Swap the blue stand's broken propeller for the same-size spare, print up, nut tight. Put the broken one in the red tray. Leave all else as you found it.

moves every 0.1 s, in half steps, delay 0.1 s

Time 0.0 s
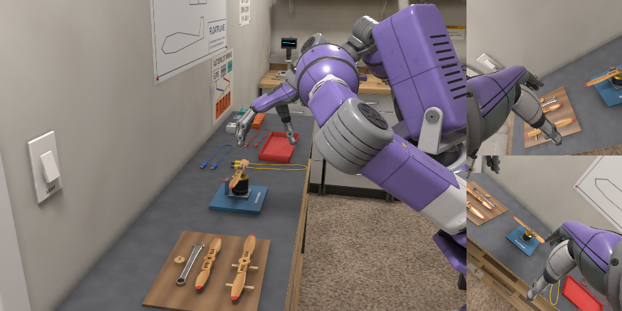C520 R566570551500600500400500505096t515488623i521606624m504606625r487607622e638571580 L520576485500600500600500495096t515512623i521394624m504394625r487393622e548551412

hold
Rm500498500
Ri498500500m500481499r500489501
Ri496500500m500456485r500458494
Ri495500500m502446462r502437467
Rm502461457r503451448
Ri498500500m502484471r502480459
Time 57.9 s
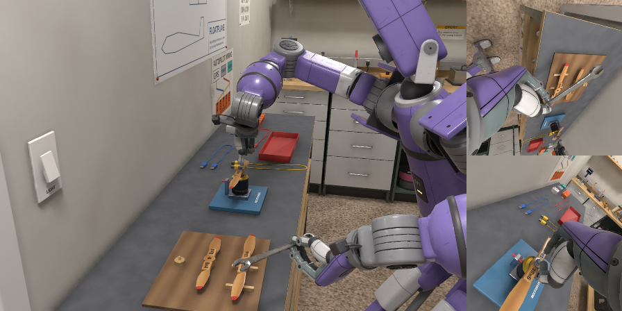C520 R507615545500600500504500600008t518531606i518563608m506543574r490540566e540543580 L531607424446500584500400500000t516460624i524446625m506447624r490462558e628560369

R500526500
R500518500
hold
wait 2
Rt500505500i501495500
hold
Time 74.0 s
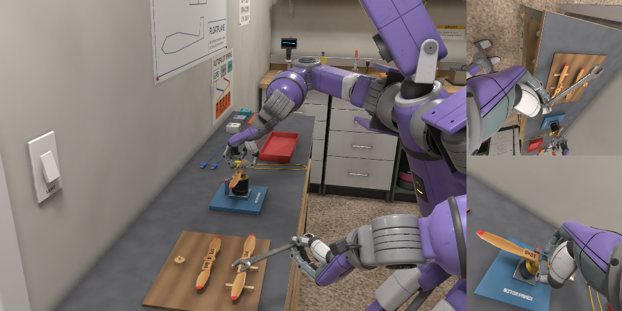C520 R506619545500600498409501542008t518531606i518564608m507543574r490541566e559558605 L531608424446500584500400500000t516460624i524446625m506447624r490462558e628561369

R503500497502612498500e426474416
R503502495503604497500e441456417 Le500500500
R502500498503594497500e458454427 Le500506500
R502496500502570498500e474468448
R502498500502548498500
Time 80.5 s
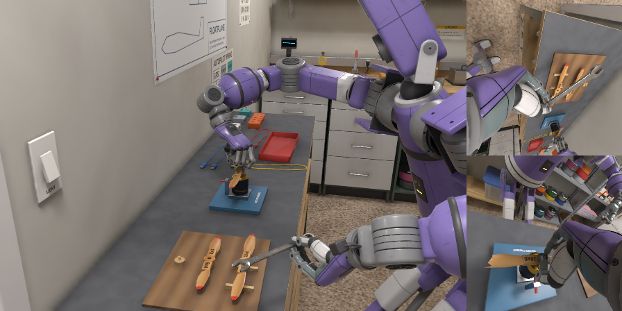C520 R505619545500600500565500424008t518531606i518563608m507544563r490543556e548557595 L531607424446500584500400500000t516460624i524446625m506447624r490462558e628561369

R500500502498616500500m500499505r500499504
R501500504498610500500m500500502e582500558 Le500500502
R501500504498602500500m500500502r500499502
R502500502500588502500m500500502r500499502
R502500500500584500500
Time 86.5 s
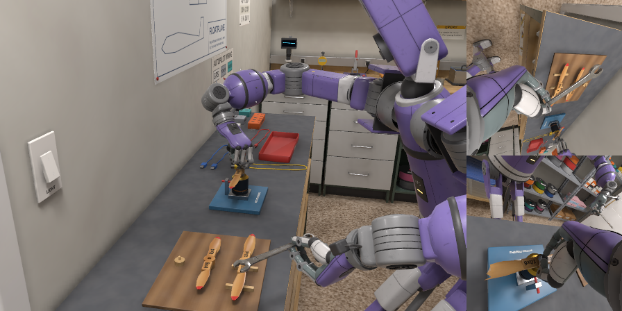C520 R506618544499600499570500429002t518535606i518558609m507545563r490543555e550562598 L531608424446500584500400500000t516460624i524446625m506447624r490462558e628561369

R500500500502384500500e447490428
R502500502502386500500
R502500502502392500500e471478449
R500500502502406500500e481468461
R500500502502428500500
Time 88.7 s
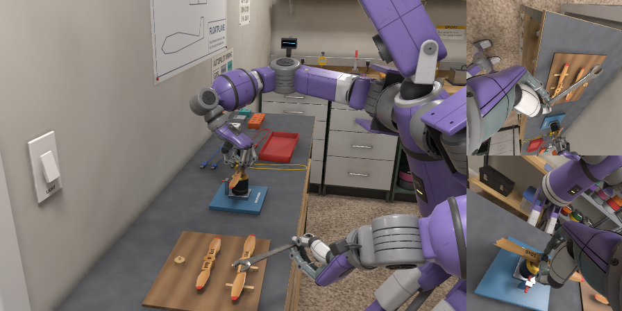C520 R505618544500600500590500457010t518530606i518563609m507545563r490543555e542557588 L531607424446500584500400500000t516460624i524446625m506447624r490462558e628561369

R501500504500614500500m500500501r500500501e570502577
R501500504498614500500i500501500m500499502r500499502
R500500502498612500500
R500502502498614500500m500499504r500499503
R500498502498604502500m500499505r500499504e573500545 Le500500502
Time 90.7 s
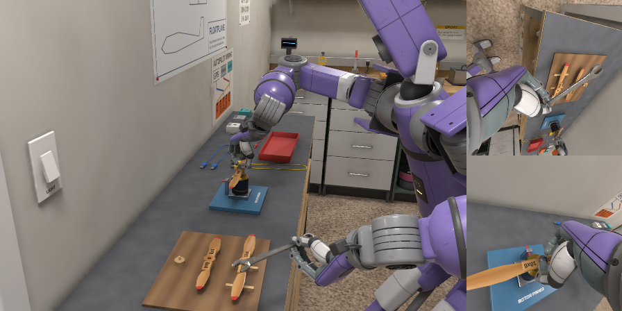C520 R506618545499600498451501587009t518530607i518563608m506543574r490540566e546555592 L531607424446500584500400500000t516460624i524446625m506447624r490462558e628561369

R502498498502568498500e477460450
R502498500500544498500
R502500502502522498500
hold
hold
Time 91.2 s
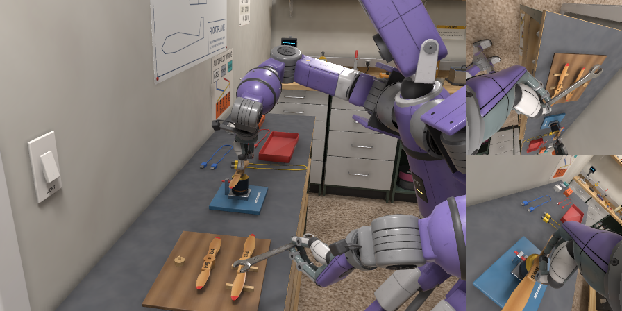C520 R507618545500600499504501600009t518530607i518563608m506543574r490540566e540547581 L531608424446500584500400500000t516460624i524446625m506447624r490462558e628561369

R500500500500500500500t500501500
Rt500505500i501495500
hold
Ri501495500
Rt499498500i500495500
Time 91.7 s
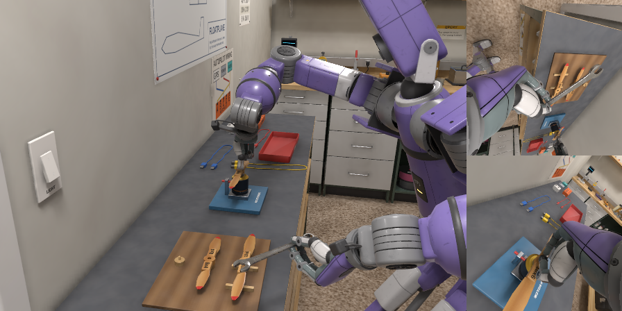C520 R507618545500600500504500600003t518533607i519559608m506543574r490540566e539547581 L531608424446500584500400500000t516460624i524446625m506447624r490462558e628561369

Ri500495500
R500502502t500501498i500498498
Rt501505497i501496496m500500498r500500497
Rt501508497i501494496m500500497
R500500500500498500500m500500497r500500497
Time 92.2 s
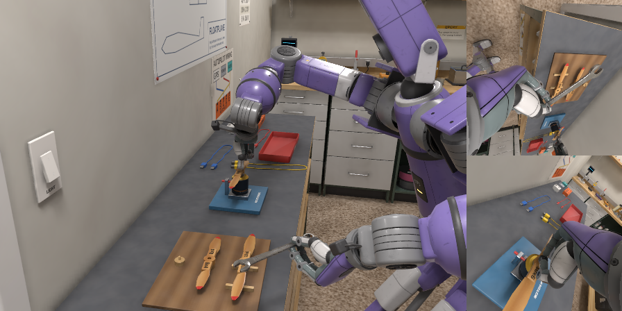C520 R507618545500600500504500600002t518533606i519557607m506544573r490540564e540548581 L531608424446500584500400500000t516460624i524446625m506447624r490462558e628561369

R500500502500492500500t501507497i502492497m500500497r500500497
R498500502500478500500i502492496m500500497
R498502502500462500500m500500497r500500497
R498502502498440500500e520492528
R497502505500418500500m500500497r500501497
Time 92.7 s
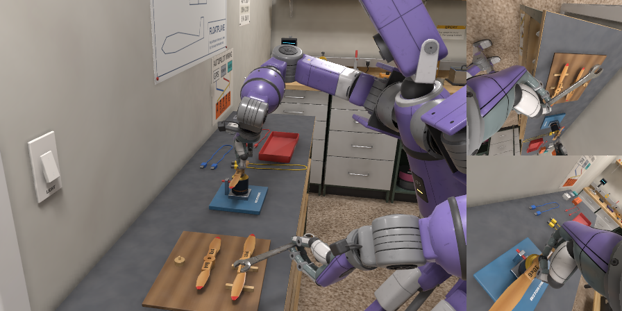C520 R507618545500600499483501599002t518533607i520557608m506544568r490540560e541547583 L531608424446500584500400500000t516460624i524446625m506447624r490462558e628561369

R497502505500402502500e548494563
R497502503498392500500m500500497r500501498
R497502503500388500500e577536590
R495502503500384500500m500501498r500501499
R497502503500388502500
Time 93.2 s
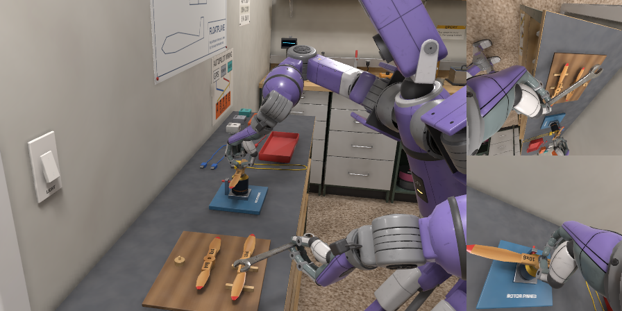C520 R506618545501600500410501543002t518533607i520557608m506544564r490542557e555549600 L531607424446500584501400500000t516460624i524446625m506447624r490462558e628561369

R497502503498392502500
R497502503498398500500
R497502503498408500500
R497502503498418500500
R497502503498422500500
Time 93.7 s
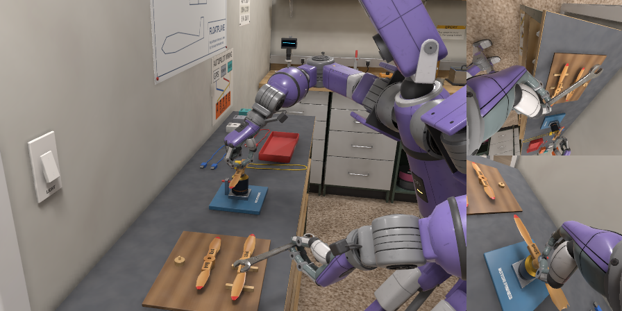C520 R505618545501600500411501454002t519533607i520557608m506545563r490542557e574558614 L531608424446500584500400500000t516460624i524446625m506447624r490462558e628561369

R497502503498422500500
R496502501498422500500
R496502501498418500500e468514484 Le500498500
R498502500498414500500
R498502500498424500500
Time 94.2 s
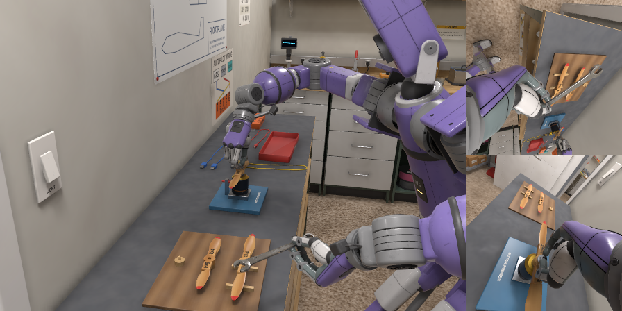C520 R505618545500600500465500406002t519534606i520557608m506545563r490542557e571560612 L531608424446500584500400500000t516460624i524446625m506447624r490462558e628560369

R498502500498442500500
R498502502500466498500
R497502503500486498500
hold
hold
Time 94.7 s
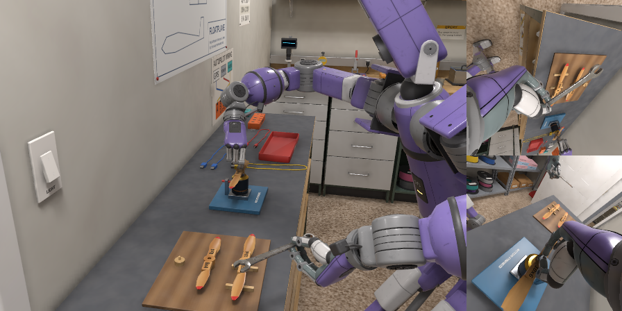C520 R505618544500600499501499400002t519534606i520557608m506545563r490542557e563561608 L531608424446500584500400500000t516460624i524446625m506447624r490462558e628560369

R500500500500500500500
hold
hold
hold
R500500500500500500500
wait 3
R498502502500508500500t499506497i500493497r500501499
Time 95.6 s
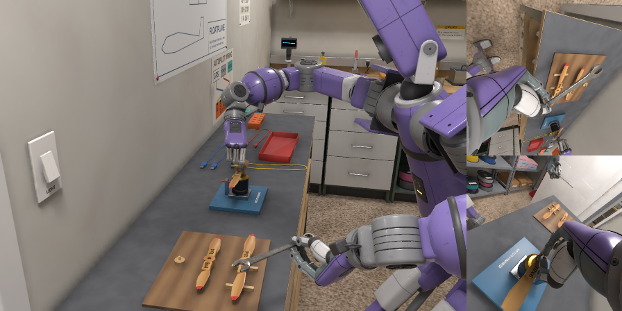C520 R505618544499600499502499400002t519534606i520557608m506545563r490542557e563561608 L531608424446500584500400500000t516460624i524446625m506447624r490462558e628560369

R497502505500518498500t500503499i500497499
R497502507500534498500t501500500i501500500r500499500
R497504507500552500500t501499500i501501500r500499501
R499504506502570500500t500497500i500502499
R501502504500584500500t500496501
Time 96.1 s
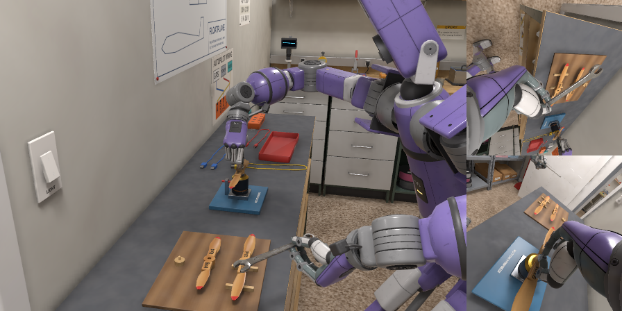C520 R505618545500600499478499402003t519534606i520559609m506545563r490542556e567561611 L531608424446500584500400500000t516460624i524446625m506447624r490462558e628560369

R501502504500588500500t500496500i500502500
R502500502500586500500t500499500i500502500
R502500502500584500500i500502500e507496505
R502500500500588500500
R500498500498592502500
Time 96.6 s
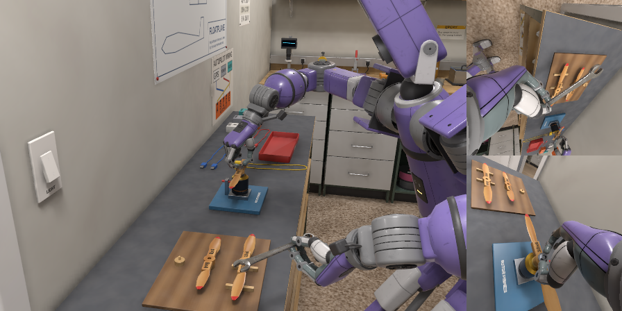C520 R506618546501600500416501445008t519530606i520562607m506545563r490542557e575562615 L531608424446500584500400500000t516460624i524446625m506447624r490462558e628560369

R500500500500596502500i500501501m500500501r500500501
R502500498500604500500t499500500i499501500m500499505r500499504
R502498498500612500500m500500506r500499505e406478436
R502500498502614500500i499500500m500500506r500499506
R502500498502614498500i499500500m500500506r500499505e409484419
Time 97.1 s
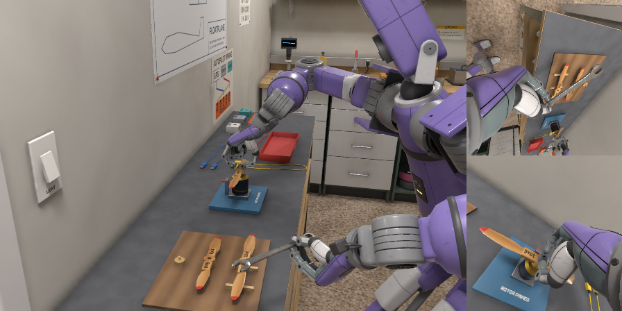C520 R506618546500600498406501534008t518531606i519564608m506544568r490541560e561559607 L531608424446500584500400500000t516460624i524446625m506447624r490462558e628560369

R503502497502616498500e418480415
R503500495503606497500e435462416 Le500502500
R501500496503596497500e452448422 Le500504500
R502498498502580498500e468456437
R502500498500558498500e481476459
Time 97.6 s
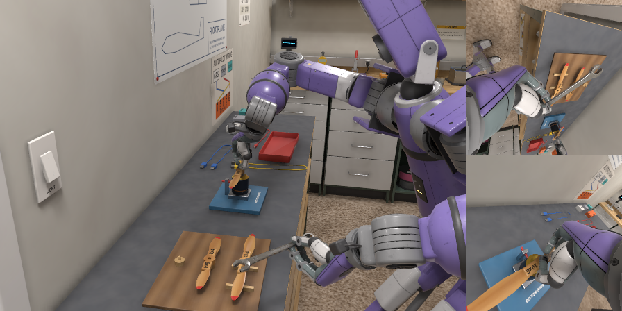C520 R506618545499600499476501597009t518530606i518564608m506544573r490540565e542551586 L531607424446500584500400500000t516460624i524446625m506447624r490462558e628561369

R502500500500532498500m500500501r500500501
R500500500
R500498500500502500500
R500500500
Ri500499500
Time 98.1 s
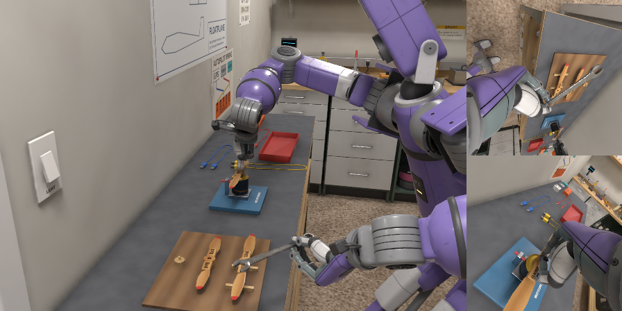C520 R507618545500600499504501600008t518530606i518564608m506544574r490540566e540548581 L531608424446500584500400500000t516460624i524446625m506447624r490462558e628561369

Rt499505500i500495500
hold
Rt500504500i501495500
Rt500498500i500495500
Ri500497500
Rt500501498i500498498r500500499
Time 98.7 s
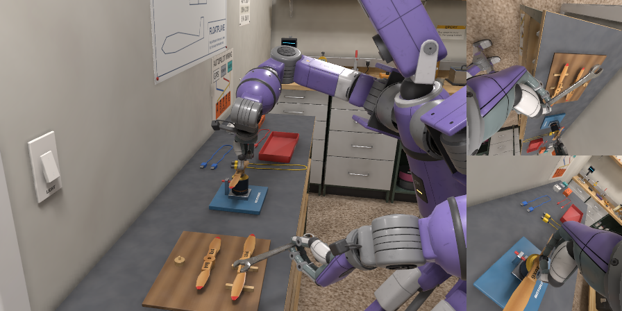C520 R507618545500600499504501600003t517532607i518558609m506544574r490540566e540548581 L531608424446500584500400500000t516460624i524446625m506447624r490462558e628561369

Rt501505497i501497497m500500497r500500497
Rt501506497i501496497
R500500502500498500500i501495498m500500497r500500497
R500500502500494500500t500505498m500500497r500500497
R500500502500480500500m500500497r500500497e505494505
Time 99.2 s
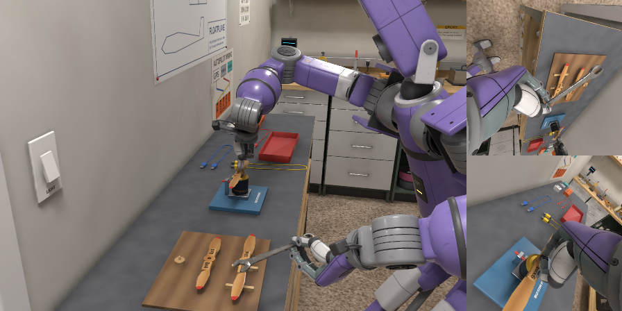C520 R507618545500600499503501600002t518534606i519557608m506544571r490540562e540548581 L531608424446500584500400500000t516460624i524446625m506447624r490462558e628561369

R501500504500460500500m500500497r500500497
R499500504500438500500
R499500504500418500500m500500497r500501497e532494544
R497502505500404500500
R497502505500396500500m500500497
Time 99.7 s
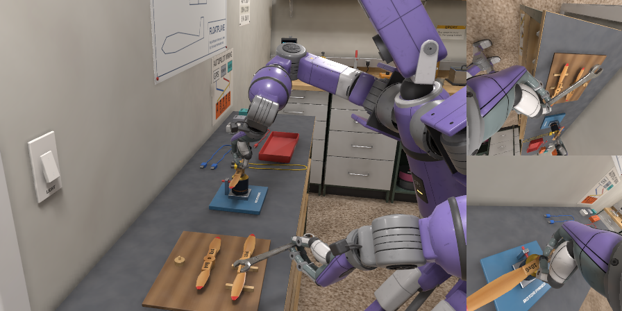C520 R506618545500600499453501588002t518533607i519557608m506544566r490541558e544546587 L531607423446500584500400500000t516460624i524446625m506447624r490462558e628561369

R497502505500394500500m500501497r500501499
R497500505498392502500
R497500503498400502500
R497500503500408502500r500501499e577548561
R497500503500430502500
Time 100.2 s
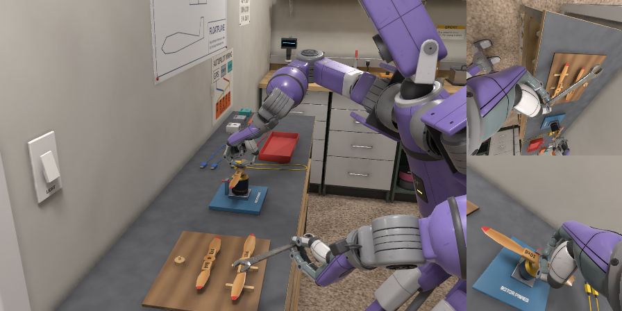C520 R506618545501600500401501514003t518533606i519557608m506545563r490542556e563552607 L531608424446500584500400500000t516460624i524446625m506447624r490462558e628561369

R497498505498450502500
R497498503498466500500
R497496503498478500500
R497496503498484500500
R498494502500488500500
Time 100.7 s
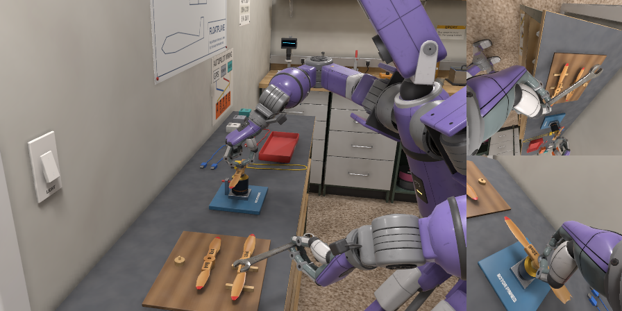C520 R505617545500600500403500477003t518534606i519557608m506545563r490543556e572558613 L531608424446500584500400500000t516460624i524446625m506447624r490462558e628561369

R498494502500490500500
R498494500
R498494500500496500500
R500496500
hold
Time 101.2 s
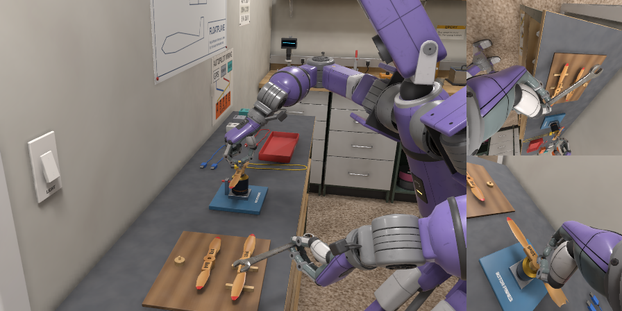C520 R505616546500600500405500470002t518534606i519557608m506545563r490543556e573558614 L531608424446500584500400500000t516460624i524446625m506447624r490462558e628561369

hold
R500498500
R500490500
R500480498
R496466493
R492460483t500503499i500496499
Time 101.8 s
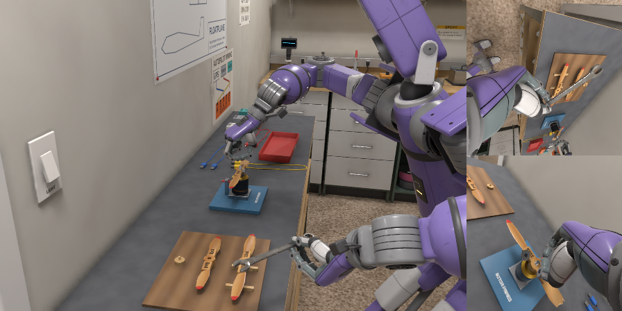C520 R505613545500600500405500470000t518537604i519553606m506545563r490543556e574558614 L531608424446500584500400500000t516460624i524446625m506447624r490462558e628561369

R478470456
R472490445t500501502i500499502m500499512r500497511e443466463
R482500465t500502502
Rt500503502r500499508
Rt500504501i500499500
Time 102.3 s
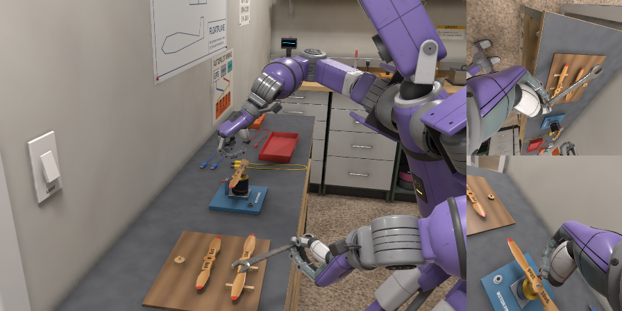C520 R500608537500600500405500470000t518539606i519552608m507543573r490540565e565552608 L531608423446500584500400500000t516460624i524446625m506447624r490462558e628561369

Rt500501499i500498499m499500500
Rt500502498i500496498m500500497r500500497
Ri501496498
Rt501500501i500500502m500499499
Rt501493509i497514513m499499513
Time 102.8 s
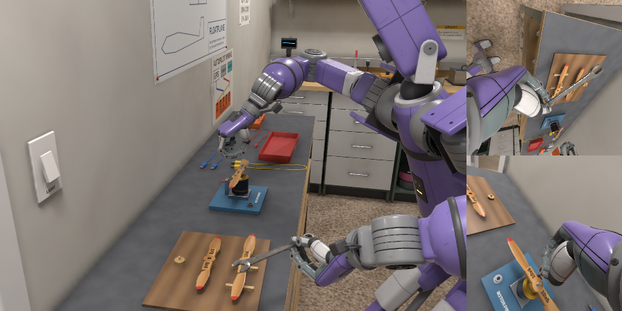C520 R501608537500600500405500470000t517540606i519551608m506544572r490540564e565552608 L531608424446500584500400500000t516460624i524446625m506447624r490462558e628561369

Rt500471518i498533518m498513537r500500501
Rt497457515i501545512m498545549r500500502
Rt498462507i504534503m499554536r500500503
Rt499478500i506520498m502541514r500500502
Rt499490498i505509498m502520501
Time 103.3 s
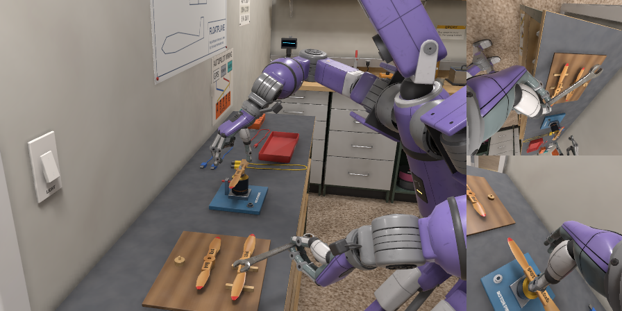C520 R501608537500600500405500470085t516495625i520600626m504589625r490540566e565552608 L531608424446500584500400500000t516460624i524446625m506447624r490462558e628561369

Rt499495499i503504499m502512500
hold
hold
R503502505500512500500t500501500i500499500m500500499
R507504513500524500500t500506501i500493501m500494499
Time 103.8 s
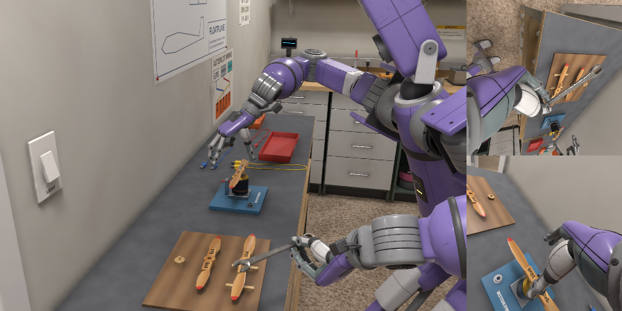C520 R501608537500600500404500471096t515488623i524606624m507606626r490540566e565552608 L531608424446500584500400500000t516460624i524446625m506447624r490462558e628561369

R509504514500528500500t500512501i500488501m500489500
R510504516500528500500t500515501i500486501m500487501
R511506514500528500500t500512500i500488500m500487500
R509506514500528500500t500512500i500489500m500488500
R509504514502528500500t500513500i500490500m500488500
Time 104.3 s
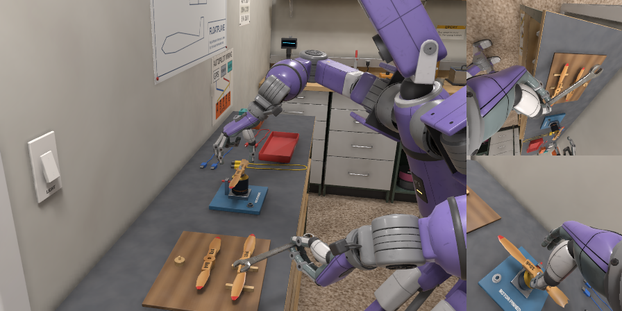C520 R503610541500600499400500496067t515506624i524587626m507588625r490540566e565553608 L531608424446500584500400500000t516460624i524446625m506447624r490462558e628561369

R509504514502528500500t500513500i500489500m500488500
R509504514500528500500t500501500i500499500m500499500
R509504512500524500500t500505499i500497499m500497499r500500498e495492495
R506502507502514500500t500502500i500495500m500495500r499500500
Rt500503500i500495500m500495500r500500501
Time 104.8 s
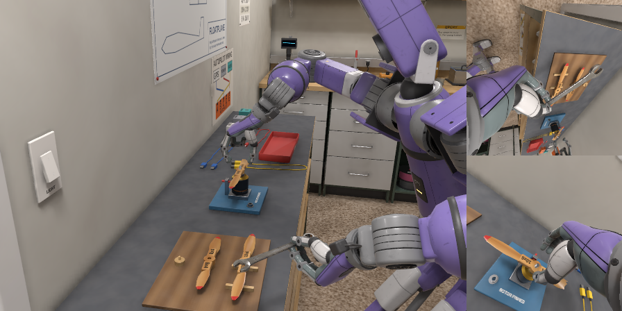C520 R506610545500600500402500520045t515518624i524577625m507578625r490540565e564552608 L531607424446500584500400500000t516460624i524446625m506447624r490462558e628561369

R500502500i500499500m500499500r500500501
Rt500507499i500498499m500498499r500500499
R500502502t500501500i500499500m500499500r500500499
R500510502t500503500i500497500m500497500r500500499
R502520500t500498500i500500501m500500501r500500501
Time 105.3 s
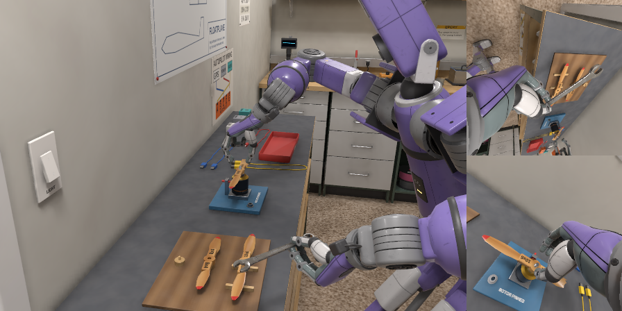C520 R506611545500600500402500521036t515522624i524573625m507573625r490540565e563552607 L531608424446500584500400500000t516460624i524446625m506447624r490462558e628561369

R502526500498500500500i500501500
R500526500t500498500i500501500m500501500
R500526502
R500524502
R500514500
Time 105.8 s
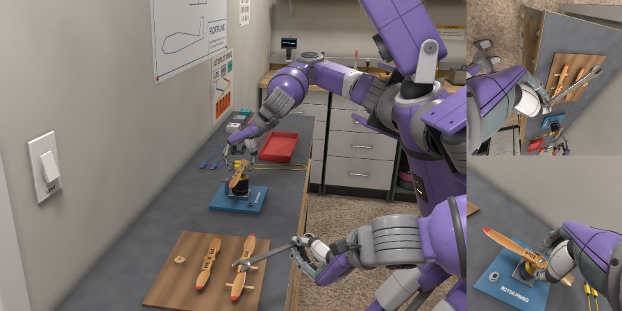C520 R506618545500600500402500521037t515521624i524573625m507573625r490540566e563554607 L531608424446500584500400500000t516460624i524446625m506447624r490462558e628561369

hold
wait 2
Rt500504500i500495500m500495500
hold
Rt500504500i500495500m500495500
Rt500503500i500495500m500495500
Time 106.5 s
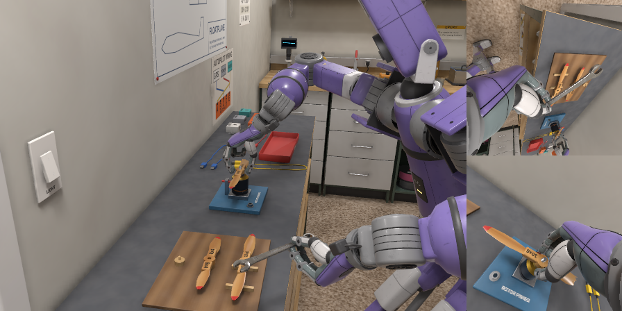C520 R506619545500600500402500521031t515523624i524569625m507569625r490540566e563555607 L531608424446500584500400500000t516460624i524446625m506447624r490462558e628561369

Rt500503500i500495500m500495500
Rt500503500i500495500m500495500
Rt500504500i500495500m500495500
Rt500499500i500499500m500495500
Rt500502499i500498499m500499499
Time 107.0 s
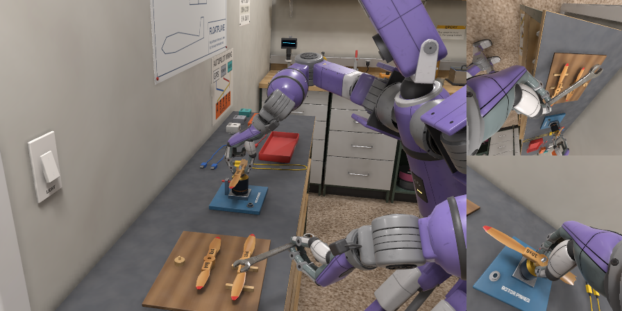C520 R506619545500600500402500521021t515527624i524563626m507562626r490540566e563555607 L531608424446500584500400500000t516460624i524446625m506447624r490462558e628561369

Rt501509498i499496499m499498498r500500498
Rt501514496i499494498m499496497r500500497
Rt501513497r500500497
Ri499493498m500495498r500500497
Rr500500497
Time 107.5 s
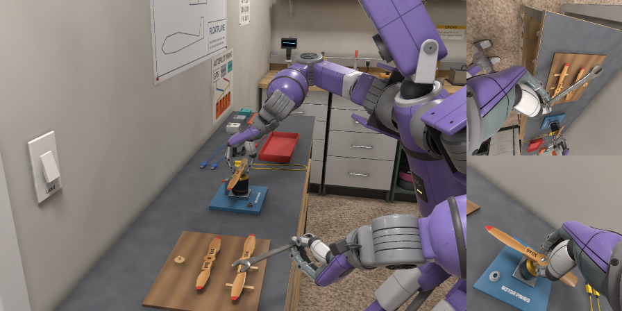C520 R506619545500600500402500521018t515528624i524562625m506561625r490540564e563555607 L531608424446500584500400500000t516460624i524446625m506447624r490462558e628561369

Rr500500497
Rr500501497
hold
Rr500498499
Rr500498499
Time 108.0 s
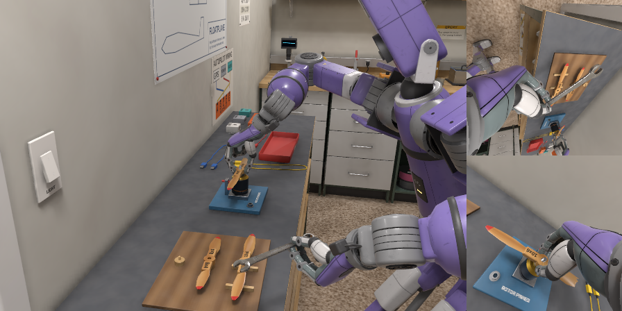C520 R506619545500600500402500521018t515528624i524562625m506561625r490541559e563555607 L531608424446500584500400500000t516460624i524446625m506447624r490462558e628561369

Rr500498499
Rr500498500
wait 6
R500490500
R500478500
R500472500
